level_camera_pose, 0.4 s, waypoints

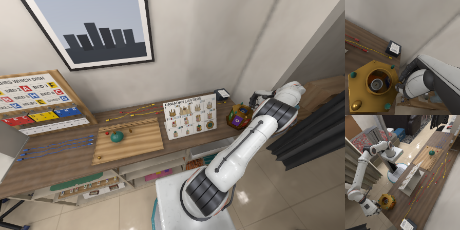R 646 644 670, -1 100 2, 0 -2 100, 6, tips 28 54 176, 27 87 177, 4 77 177, -14 59 88, -30 58 79. Base. Head -15 48. Camera 1597, 0 74 67, 100 0 0
R662661418499600502500498600006t500500500i500500500m500500500r500500500l500500500 B500500500 E500500

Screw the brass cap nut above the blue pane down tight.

R661662417499600501500499600016t488494500i512494500m504512500
